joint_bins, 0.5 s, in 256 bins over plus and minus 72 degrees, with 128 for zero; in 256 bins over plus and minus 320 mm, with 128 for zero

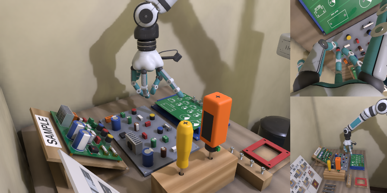R joints 8 44 88 2 49 -38, 653 -77 83, -1 3 -100, 88 47 0, 18, tips 0 -17 147, 113 -37 129, 10 13 146, -10 13 146, -113 -37 129. Torso joints 714. Base. Camera 790 604 420, -16 -88 -45, -98 19 -3

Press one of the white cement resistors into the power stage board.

125 143 112 134 131 139 29 128 128 128 128 128 128 128 128 128 128 128 128 128 128 128 128 128 128 128
